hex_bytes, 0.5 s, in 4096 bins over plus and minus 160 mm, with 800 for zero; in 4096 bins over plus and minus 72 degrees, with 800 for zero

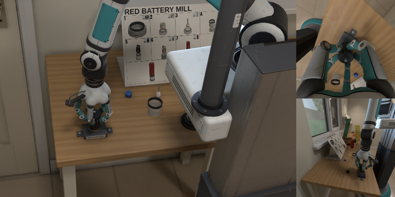R -93 1065 1052, 0 100 0, 16 0 99, 39, tips 0 -26 146, 23 -14 145, 20 20 147, -11 26 147, -26 -6 147. Base. Camera 1149, 6 68 73, 100 -8 0

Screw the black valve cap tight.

7FC8037B97FF7F97F9AF98007A680485380980F81784F8057A783D8027997C5803800800800
